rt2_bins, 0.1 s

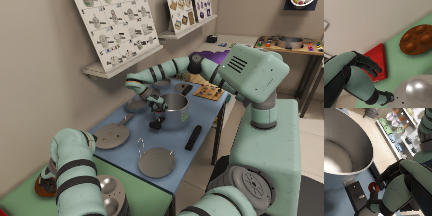R 522 -128 146, -1 0 -100, -91 -41 1, 8, tips 15 24 91, 15 53 92, 5 38 54. L 539 389 216, 0 0 -100, -91 -42 0, 44, tips 12 -11 105, 17 -67 105, 3 -68 105. Base. Camera 115 512 685, 43 -71 -56, -87 -49 -5

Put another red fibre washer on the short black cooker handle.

0 128 130 126 128 128 127 255 128 128 128 128 128 128 128 128 128 128 128 128 128 128 128 116 128 128 128 128 128 128 128 128 128 128 128 128
